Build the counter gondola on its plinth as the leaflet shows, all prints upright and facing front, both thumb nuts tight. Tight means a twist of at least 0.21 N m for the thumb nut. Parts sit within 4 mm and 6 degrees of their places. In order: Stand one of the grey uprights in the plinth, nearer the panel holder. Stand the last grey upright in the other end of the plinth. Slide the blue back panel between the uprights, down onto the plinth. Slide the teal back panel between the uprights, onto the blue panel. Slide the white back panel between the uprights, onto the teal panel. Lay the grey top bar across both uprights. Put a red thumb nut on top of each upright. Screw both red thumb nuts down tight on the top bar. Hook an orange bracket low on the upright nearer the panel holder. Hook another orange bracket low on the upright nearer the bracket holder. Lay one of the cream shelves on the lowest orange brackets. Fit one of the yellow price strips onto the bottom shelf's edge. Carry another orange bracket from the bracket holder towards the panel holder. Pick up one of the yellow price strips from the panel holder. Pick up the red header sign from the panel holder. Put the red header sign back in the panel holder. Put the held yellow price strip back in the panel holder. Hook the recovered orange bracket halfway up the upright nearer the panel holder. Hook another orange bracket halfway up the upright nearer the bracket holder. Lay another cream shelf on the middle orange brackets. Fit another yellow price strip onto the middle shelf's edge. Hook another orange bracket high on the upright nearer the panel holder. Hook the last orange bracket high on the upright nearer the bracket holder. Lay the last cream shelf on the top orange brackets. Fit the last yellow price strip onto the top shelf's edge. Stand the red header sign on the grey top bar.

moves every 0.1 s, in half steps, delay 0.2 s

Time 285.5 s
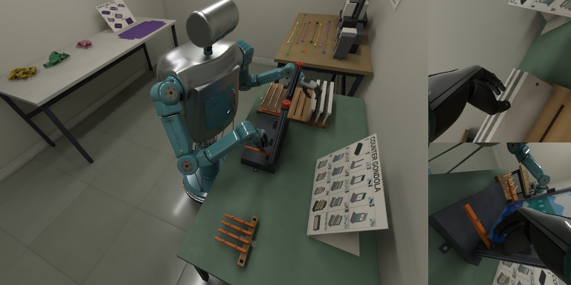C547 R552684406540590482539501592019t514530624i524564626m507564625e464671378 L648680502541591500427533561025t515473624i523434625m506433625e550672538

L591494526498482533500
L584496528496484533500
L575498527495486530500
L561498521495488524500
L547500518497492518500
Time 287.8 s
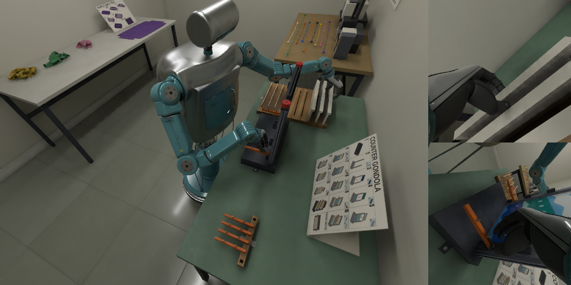C547 R552684406540590482539501592019t514530624i524564626m507564625e464671378 L678690512501600499409501542025t515473624i523434625m506433625e586652529

Lt500494500i500503500m500505500
hold
Lt500494500i500503500m500505500
Lt500500499i500503500m501500500
Li500504501m500499500
Lt500495499i500501500m500503499
Lt501487497i500503499m499506498
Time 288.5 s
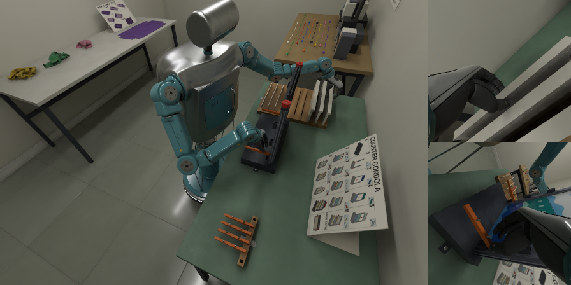C547 R552684406540590482539501592019t514530624i524564626m507564625e464671378 L678690512501600499409501542018t515470624i524438626m507436625e586652529

Lt502480494i499506497m499509496
R495500496502502501500 Li499507497
R489498489503506499500 Li499508497m500509496
R474494477505512498500 L500494500m500509497
R459490463510518495500 L500482500
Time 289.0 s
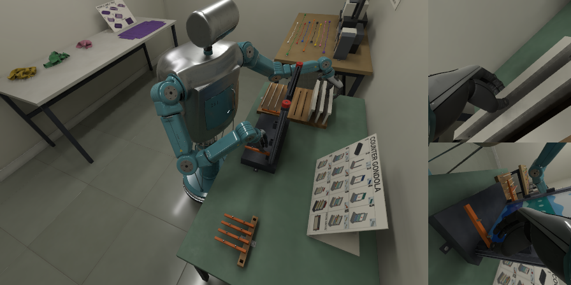C547 R550684405540590482541500591019t514530624i524564626m507564625e462671378 L678690512501600499409501542014t515467624i524437625m506438625e586652529

R445488449513524494500 L500460500
R435486441515530493500e410506500 L500434500500500500500
R431486439517532494500e404502506 L503414499500502500500
R432486438515532493500e403494508 L506398496498504499500
R432484438516532491500e402488510 L507396492496508499500
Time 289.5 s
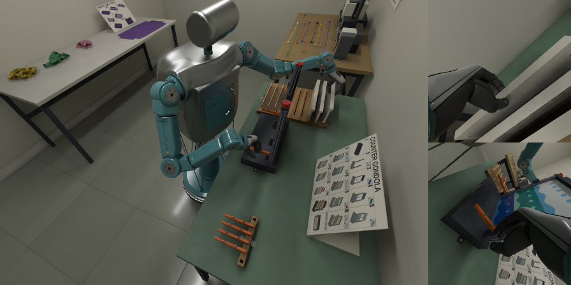C547 R536681391541590485561486578019t514530624i524564626m507564625e441672377 L678678512501600499410501543014t515467624i524438625m507438625e588648531

R430486437516532491500e404484515 L506402489497514497500
R430486437515530493500e409480519 L495408490499520497500
R432486438515530493500 L474410490500524496500
R432486438517532494500t501500500 L457412488501530496500
R430486437517532494500 L446414484503534499500
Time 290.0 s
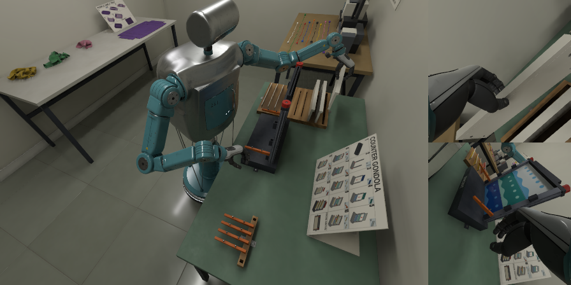C547 R518676374543589486578471555019t514530624i524564626m507564625e416667380 L677652510503600497417504555014t515467624i524438625m507438625e594637532

R430486437516532491500e441484542 L451414477504534501500
R430486437516532491500e454492549 L464416471503532503500
R432486438515532493500 L477422470502528505500
R432486438515532493500 L487434472500522504500
R432488438517532494500 L493452480499514504500
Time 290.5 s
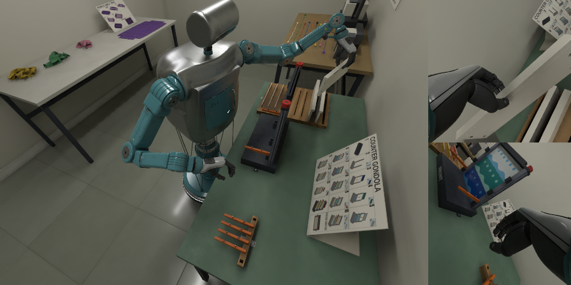C547 R498672356546588487588457521019t515530624i524564626m507564625e401663391 L666628503502600500438501578014t515467624i524438625m507438625e598625533

R432486438517532494500 L496468488499508504500
R434486438515532493500 L498482493499504502500
R436488443514530492500 L500494496500502500500
R444490451513526494500
R456490459510520495500
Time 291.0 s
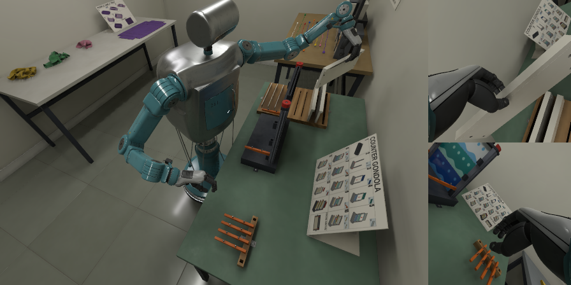C547 R482668341548587488587451492019t515530624i524564626m507564625e396662398 L666623500500600499443501582014t515467624i524438625m507438625e600619530

R468494471507516498500 L500498500
R479496481504510500500
R489498489503506499500
hold
hold
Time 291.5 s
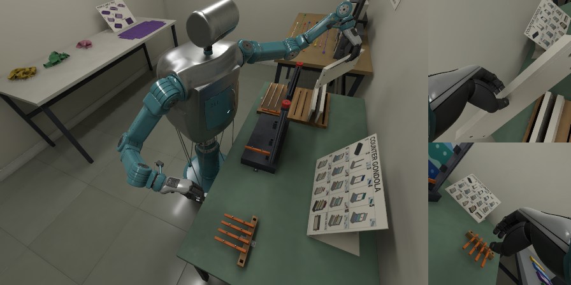C547 R474667333548587487584450478019t515530624i524564626m507564625e395661399 L666623500500600499443501582014t515467624i524438625m507438625e600619530

hold
hold
hold
L498498499
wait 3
B497500501
B490500503
L497498501 B479501507
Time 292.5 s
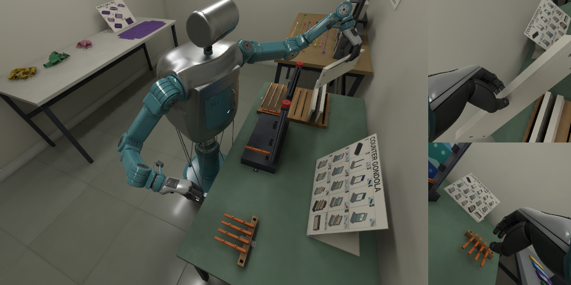C547 R474667333548587487584450477019t515530624i524564626m507564625e395661399 L665623500500600499442500582014t515467624i524438625m507438625e600619530

R497498503 B467502510
B457502513
B449502516
B443503519
B439503520
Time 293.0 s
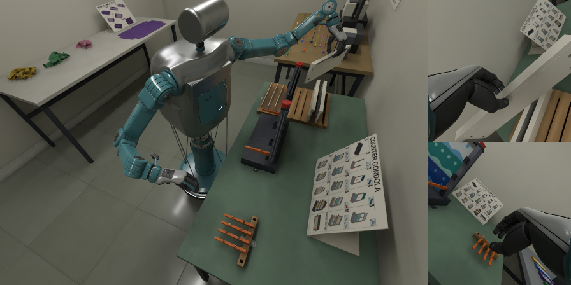C547 R467667348549587489585450481019t515530624i524564626m507564625e385661410 L651623523500600499439500579014t515467624i524438625m507438625e584619550

Lt502484495m499510496 B437503520
B437503520
B438503520
B442502519
B448502517
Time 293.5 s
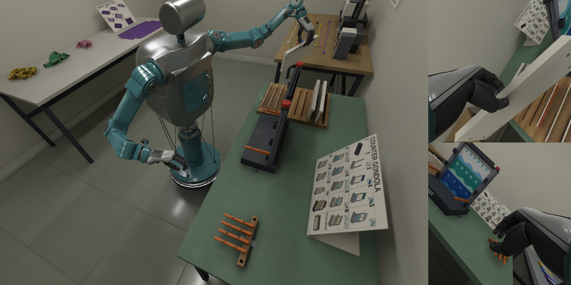C547 R451667376550587493586450489019t515530624i524564626m507564625e366661429 L619623566500600499432501574014t516467624i524438625m506438625e554619584

B455502514
B464502511
B474502509
B485501505
Lt500483495
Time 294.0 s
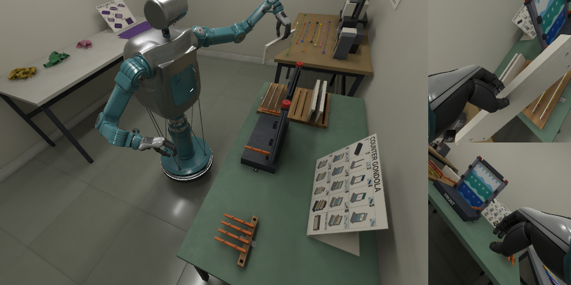C547 R442666389550586495586450492019t515530624i524564626m507564625e352661440 L601623587500600499429501571014t516467624i524438625m506438625e532619605

hold
hold
hold
hold
hold
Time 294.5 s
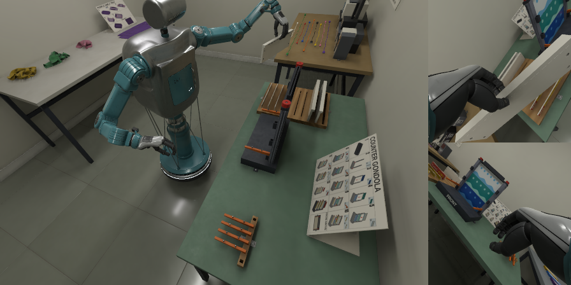C547 R441667390550587496586450492019t515530624i524564626m507564625e352661441 L600623587500600499429501570014t516467624i524438625m506438625e531619605

hold
L493504491499502497500
L485510477498502495500
L473522458497504490500
L463530439496508483500
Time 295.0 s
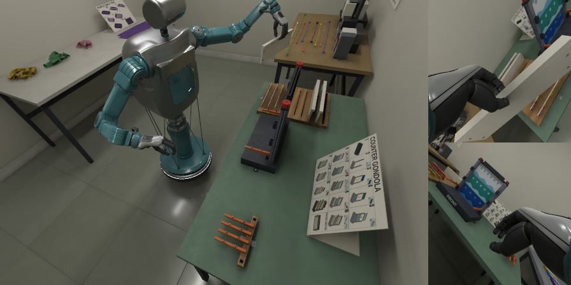C547 R441667390550587496586450493019t515530624i524564626m507564625e352661441 L598624584503600498430503571014t516467625i524438625m506438625e530622606

L454538425494510481500e472590489
L450542419491510479500
L449544414487510478500
L449544414484510479500
L451542415483510478500
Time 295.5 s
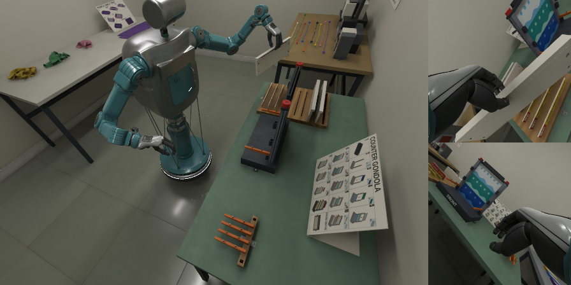C547 R441667390550587496586450492019t515530624i524564626m507564625e352661441 L588634565520598491437520575014t516467624i524438625m506438625e521645603

L454542412481512478500
L455542410476510478500
L457542411474508477500
L457542411473508477500
L457542411472508479500
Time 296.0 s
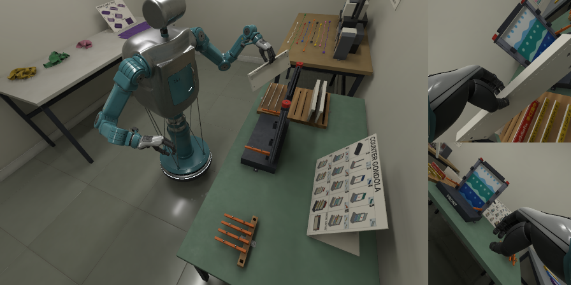C547 R441667390550587496586450493019t515530624i524564626m507564625e352661441 L576647538540586469452549573014t516467624i524438625m506438625e506668591

L459540412469506480500
L459538412469502480500e400544449
L460536410469500480500e404528476
L460536410467498479500e410520478
L459538412467496481500e413516465
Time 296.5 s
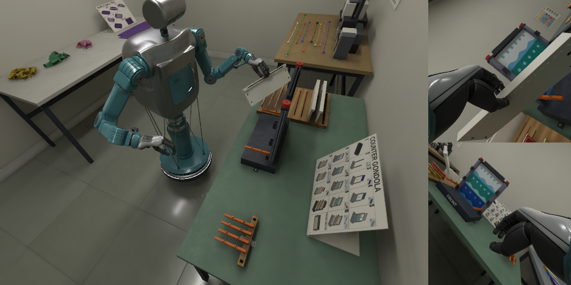C547 R441667390550587496586450493019t515530624i524564626m507564625e352661441 L567655516553568449465572560014t515467624i524438625m506438625e481681577

L458536409467494481500e425508467
L457532406468490482500e447502486
L456530408470488484500
L455532410473484486500
L454538412475478486500e557496518
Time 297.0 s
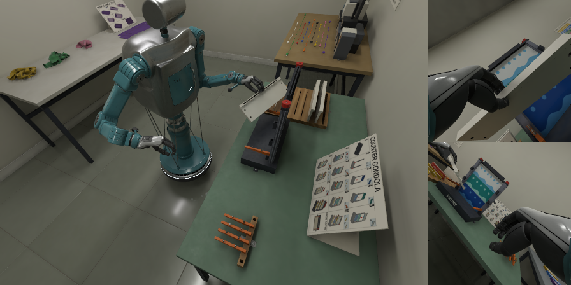C547 R441667390550587496586450492019t515530624i524564626m507564625e352661441 L556664490567541437476591534014t515467624i524438625m506438625e465683572

L450536412478476485500e545500472
L444528410482476485500e529502434
L447524414485476488500e521500418
L458520426488476491500e510494412
L477516438494482493500
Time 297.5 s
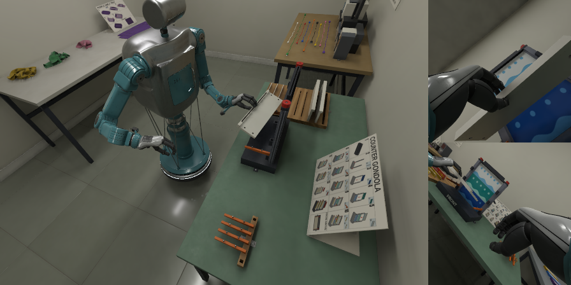C547 R441667390550587496586450492019t515530624i524564626m507564625e352661441 L544672466583521448483598512014t515467624i524438625m506438625e475683563

L497514447498486495500
L520512458497492497500e534484444
L536510469e549482461
L535506481e543484476
L523504490e529488485
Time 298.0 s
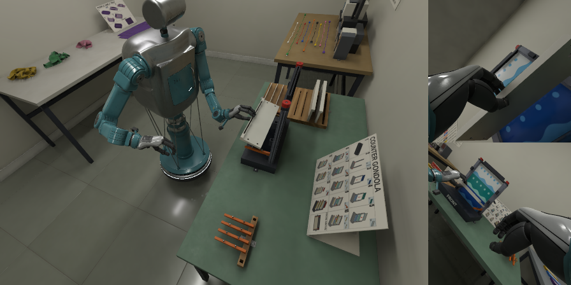C547 R441667390550587496586450492019t515530624i524564626m507564625e352661441 L547676453589516457486599507014t515467624i524438625m506438625e482679545

L512502496e515496493
Le505500498
L500498500
L498496499500498500500
hold
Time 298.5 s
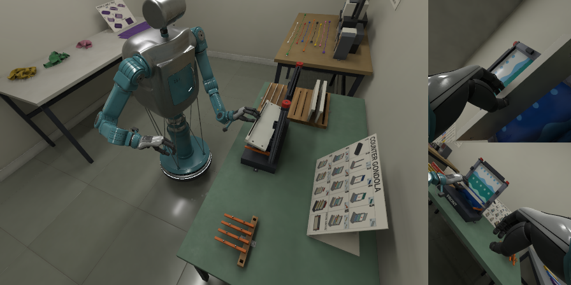C547 R441667390550587496586450492019t515530624i524564626m507564625e352661441 L549677452589516457486599507014t515467624i524438625m506438625e486678544

hold
hold
hold
hold
L501498503
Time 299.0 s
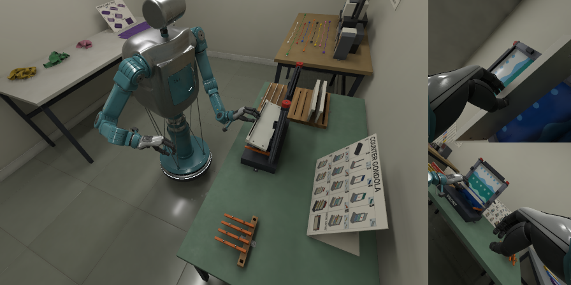C547 R441667390550587496586450493019t515530624i524564626m507564625e352661441 L549677452589516458485599507014t515467624i524438625m506438625e485678543

hold
hold
hold
L501500498502498501500
L501500498504496501500e504500500
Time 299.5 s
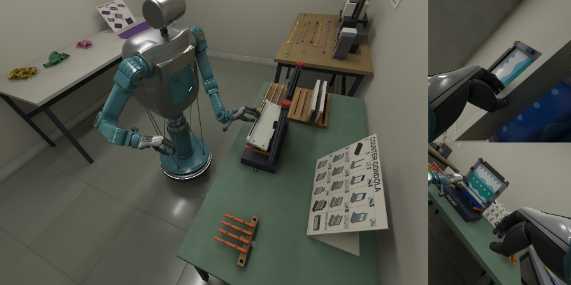C547 R441667390550587496586450493019t515530624i524564626m507564625e352661441 L549677452589516458485599507014t515467624i524438625m506438625e485678544

L500500500503496503500e508500501
L500500500503498503500e508498501
L501506498e507496498
L501512498e510496495
L502514501e512496496
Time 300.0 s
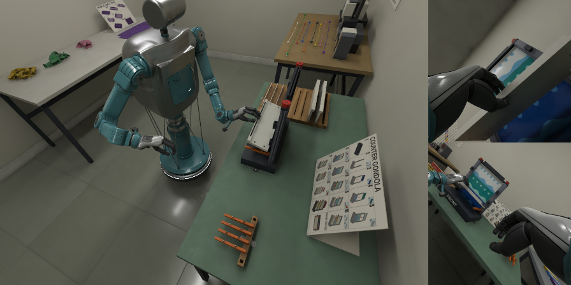C547 R441667390550587496586450493019t515530624i524564626m507564625e352661441 L549677452590520461482598509014t515467624i524438625m506438625e487677544

L502510501e511496498
L497508501e505498498
L495506502e499502502
L492502503i498508498m500510495e497502503
L492502503e497502503
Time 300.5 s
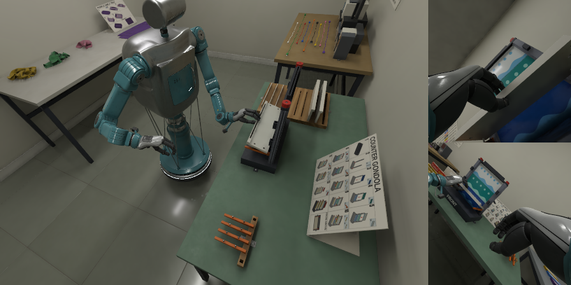C547 R441667390550587496586450492019t515530624i524564626m507564625e352661441 L549681452590520461482598509014t515467624i524438625m506438625e488677543

L497500501
L503500499
L503508499
L497518501
L496524500
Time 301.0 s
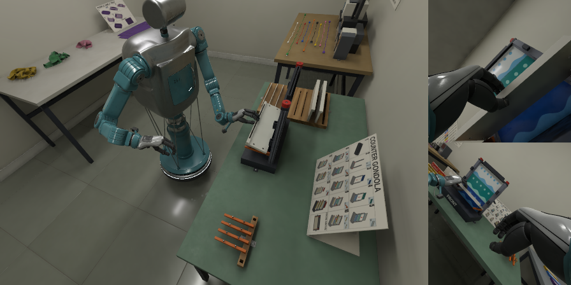C547 R441667390550587496586450492019t515530624i524564626m507564625e352661441 L549681452590520460482598509014t515467624i523438625m507439625e488677543

L497526501e505496491
L497526501e507496492
L499524502t501481494i499506498m499507497e505496491
L499516502e502496494
Le501498498
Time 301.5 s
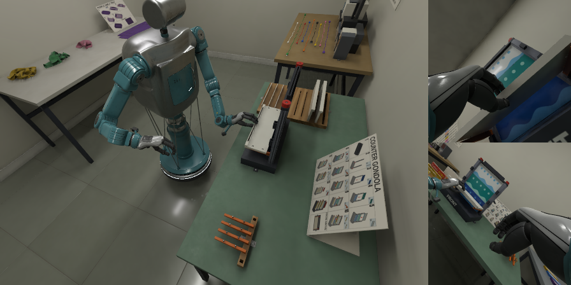C547 R441667390550587496586450492019t515530624i524564626m507564625e352661441 L548688453590519460483598509015t515469625i523439625m507440624e489676541

hold
hold
hold
L500502500501498503500t501485495i500504498m500505498
Lt500495499i500501500m500502500
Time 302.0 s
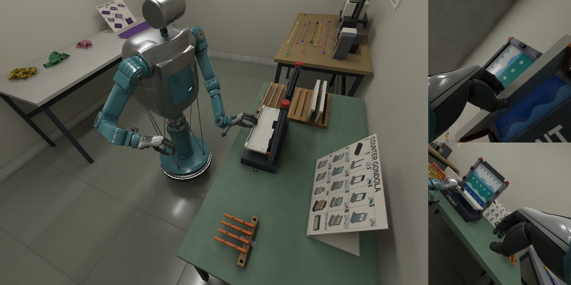C547 R441667390550587496586450493019t515530624i524564626m507564625e352661441 L548688453590519460483598509015t515469625i523439625m507440624e489676541

Lt500501500i500499500m500499500
Lt500501500
L503502499t500502500i500498500m500498500
Lt500502500i500498500m500498500
Lt500506499i500494500m500494500
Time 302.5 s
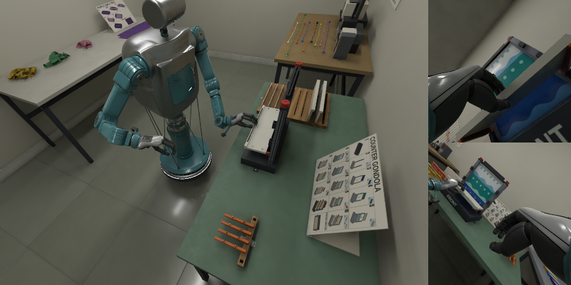C547 R441667390550587496586450493019t515530624i524564626m507564625e352661441 L547689453590520461482598509019t515471625i523437625m507437624e489676541

Li500492500m500492500
Lt500503499m499493501
Li501498501m500498502
L497498501i501502501m500501501
L487500506
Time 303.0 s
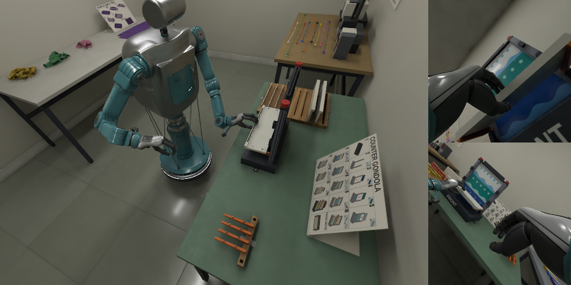C547 R441667390550587496586450492019t515530624i524564626m507564625e352661441 L548689453590520461482598509032t515476624i523429625m507429625e489676541

L476500512
L462500522
L456500530502500505500
L468498539506500511500
L487496546508500518500
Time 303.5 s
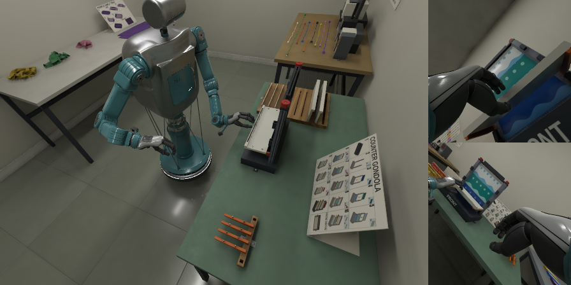C547 R441667390550587496586450493019t515530624i524564626m507564625e352661441 L539689458589523461479597511031t515476624i524431626m507430625e485679547

L502496561512500526500
L511492577514500531500
L523488590515500534500
L536486597515500534500
L546486599514500531500e515486596
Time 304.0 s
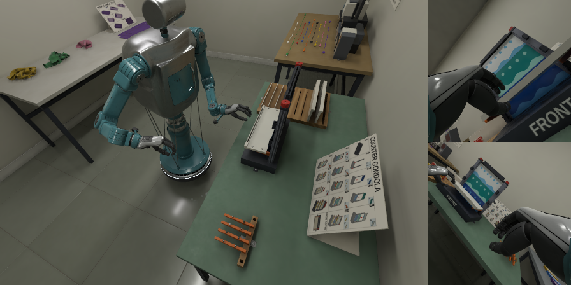C547 R441667390550586496586450493019t515530624i524564626m507564625e352661441 L541688475581548465457588521030t515476624i524431626m507430625e480682570

L552488599514500531500e532476591
L557490597515500529500e542466587
L558492595513500528500e552456584
L561494594513500528500e559444582
L563496593513500528500e564432580
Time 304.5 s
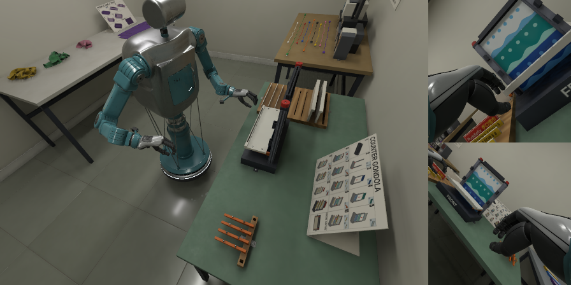C547 R441667390550586496586450493019t515530624i524564626m507564625e352661441 L553686502563572472435569531030t515476624i524431626m507430625e488675595

L563498593513500528500e564418578
L565502593514498531500
L566504590514498531500
L567506588514500531500
L567512588515500534500
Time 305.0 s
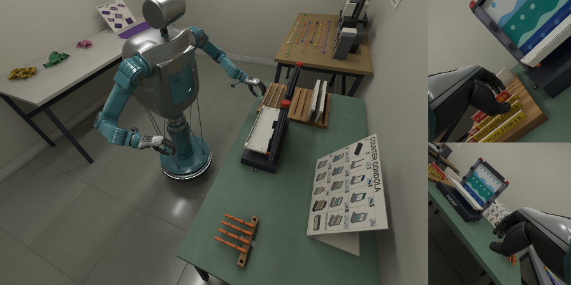C547 R441667390550586496586450493019t515530624i524564626m507564625e352661441 L571687530539591483418542538030t515476624i524431626m507430625e504652615

L566518585517500534500
L559522576515500534500
L549526563514498531500
L535526548513498527500
L524524533511500521500
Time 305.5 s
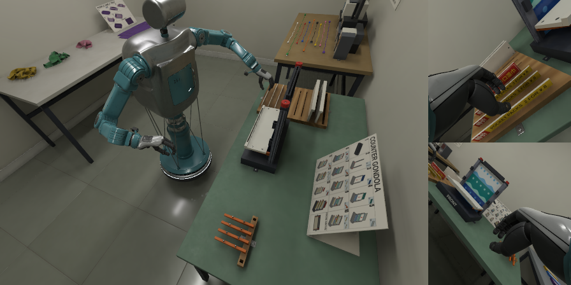C547 R441667390550587496586450492019t515530624i524564626m507564625e352661441 L584692550513599494410514542030t515476624i524431626m507430625e514631620

L514518520505500515500
L508512512503500510500
hold
hold
hold
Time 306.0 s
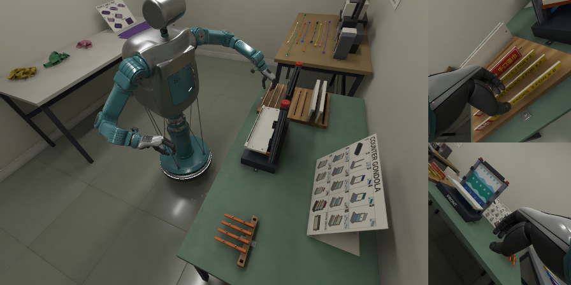C547 R441667390550587496586450492019t515530624i524564626m507564625e352661441 L587696555500600500409500542030t515476624i524431626m507430625e517632618

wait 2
Lt500496500i500506500m500505500
hold
Lt500496500m500505500
Lt500496500
Lt500496499i500503499m500502499
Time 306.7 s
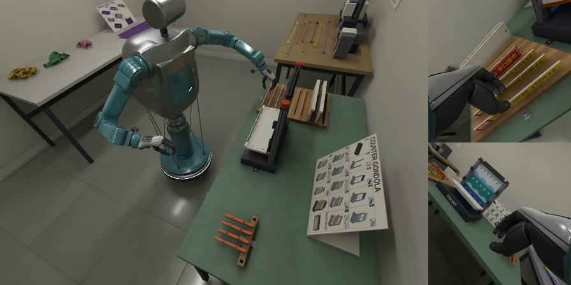C547 R441667390550587496586450493019t515530624i524564626m507564625e352661441 L587696555500600500409500542021t515472624i524437626m507436625e517632618

Lt500499500i500500499m500501500
L500506500t500498500i500501500m500502500
L500520500t501493498i499503499m499504499
L500534500t500500501i500499500m500499500
L500546500t500502501
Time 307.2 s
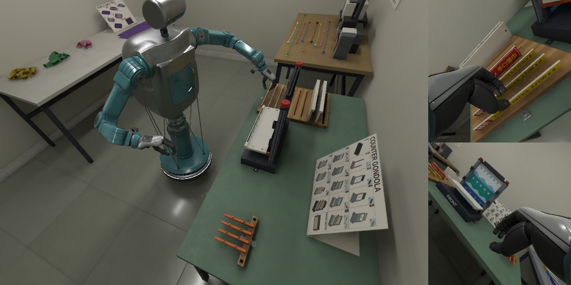C547 R441667390550587496586450493019t515530624i524564626m507564625e352661441 L587699555500600500409500542012t516466623i523440625m506439624e517633617

L500546500
L500534500
L500518500
hold
L500502500
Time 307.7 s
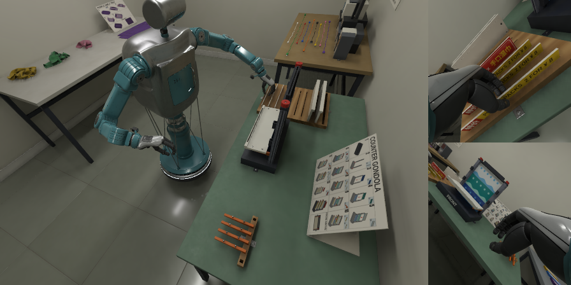C547 R441667390550587496586450492019t515530624i524564626m507564625e352661441 L587708555500600500409500542018t515470625i524437625m507436625e516639615

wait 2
Lt500494500i500504501m500504501
hold
Lt500494500i500505500m500505500
Lt500495500i500507500m500506500
Lt500495500i500506500m500506500
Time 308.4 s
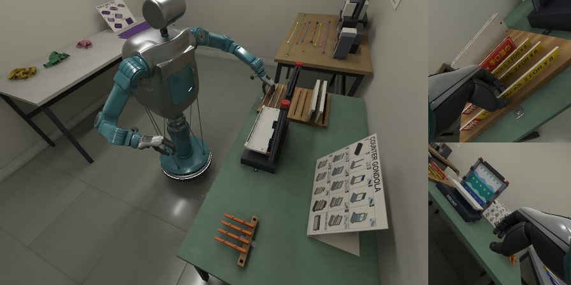C547 R441667390550587496586450493019t515530624i524564626m507564625e352661441 L587708555500600500409500542009t515464625i524441626m507440626e516639615

Lt500495500i500506500m500506500
Lt500498499i499503499m500502499
Lt500494497i499504498m499502498
L500494500t501489496i498505498m499504497
L500482500i499505498
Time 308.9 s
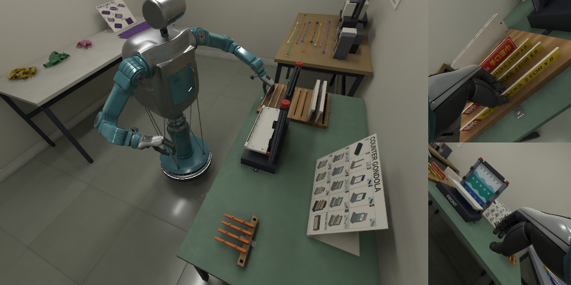C547 R441667390550587496586450492019t515530624i524564626m507564625e352661441 L587708555500600500409500542002t515462625i524446626m507445626e516639615

L500462500
L500442500
L495434492502500501500
L486438480504502501500
L477444459505502504500
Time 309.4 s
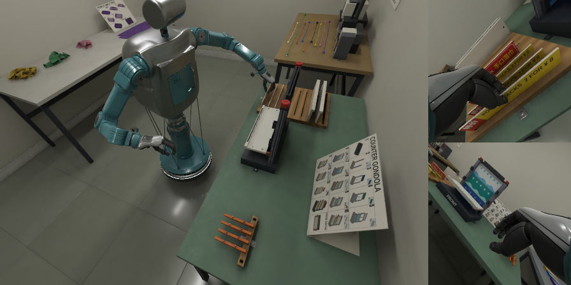C547 R441667390550587496586450493019t515530624i524564626m507564625e352661441 L587698555500600500409500542001t515461624i524446626m506445625e517633617

L467448436506504507500
L459450418508504507500
L458454409507502505500
L459460405505500504500
L461464401505500504500e534534417
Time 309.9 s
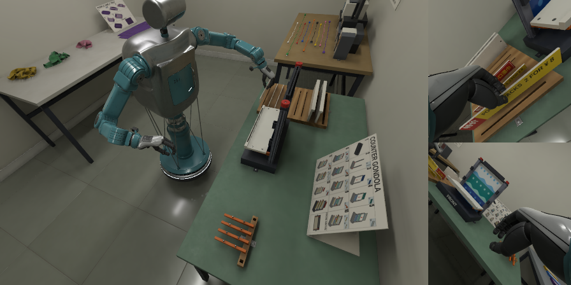C547 R441667390550587496586450492019t515530624i524564626m507564625e352661441 L579684540496600505411494544001t515461624i524446626m506445625e522638609

L461466400505502504500e535526408
L461468400505502504500
L461470400502500505500
L462472398502498505500
L464474398503498503500
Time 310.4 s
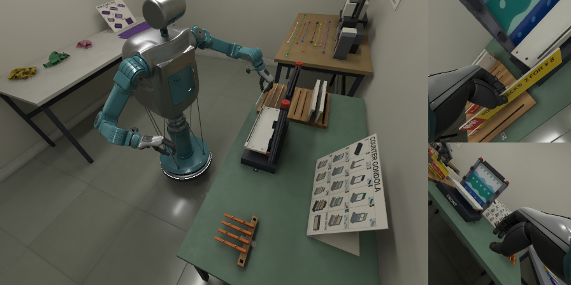C547 R441667390550587496586450492019t515530624i524564626m507564625e352661441 L569675513492599510411489545001t515461624i524446626m506445625e531645584

L465474397503500503500
L462474398503500503500
L463476396503498503500
L465478397502498505500
L465480397502500505500
